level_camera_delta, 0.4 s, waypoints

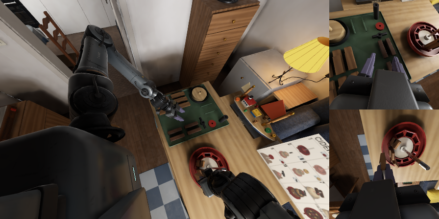R 179 580 -63, -1 100 0, 90 1 43, 11. L 110 650 278, 69 71 -12, -17 -1 -99, 50. Base. Camera 824, 0 90 44, 100 0 0

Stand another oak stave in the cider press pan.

R523513466500459500489 L450525559502469548497 B500500500
